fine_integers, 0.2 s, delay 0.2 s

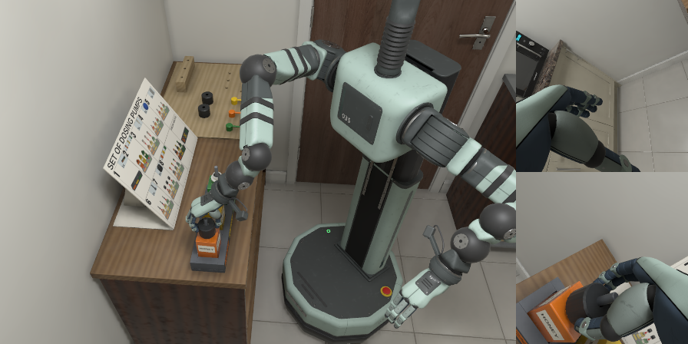R 593 -39 156, -1 0 -100, 88 -47 0, 41, tips 12 11 105, 20 65 105, 5 65 106, -8 35 52. L 341 420 192, 1 1 -100, -100 5 -1, 81, tips 13 10 103, 18 -89 104, 3 -89 105, -11 -90 102. Base. Camera 849 584 1067, -38 -57 -73, -83 56 0
59335,-3894,15645,-26964,-16104,85,4086,1208,1131,10477,1999,6465,10544,517,6488,10572,-810,3472,5220,34101,41978,19195,-21556,22706,6,8060,1262,1030,10332,1774,-8900,10427,334,-8949,10526,-1055,-9013,10209,0,0,0

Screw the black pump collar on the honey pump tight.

59273,-3883,15607,-26156,-17408,89,4364,1210,1029,10478,2000,6564,10544,522,6672,10593,-809,3483,5185,34106,41907,19223,-21559,22711,-11,8060,1259,1027,10332,1776,-8898,10428,334,-8947,10526,-1057,-9014,10208,-2,16,3
